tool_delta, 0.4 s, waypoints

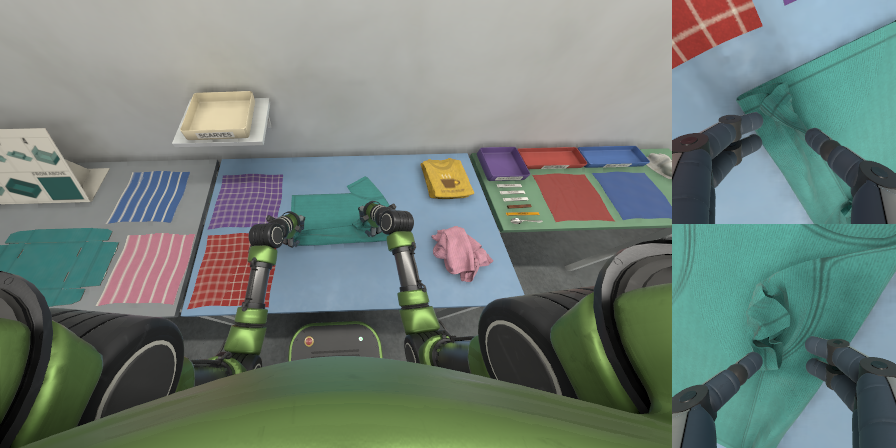R 117 806 436, -11 97 20, 49 23 -84, 40, tips 0 -29 146, 12 28 147, -12 28 147. L -144 809 395, 10 98 19, 43 -22 88, 39, tips 0 29 146, 12 -28 147, -12 -28 147. Base. Camera 1621, 0 88 48, 100 0 0

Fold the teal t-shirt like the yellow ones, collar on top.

R499499521517500500499t500500500i500500500m500500500 L503495511490500500499t500500500i500500500m500500500 B500500500
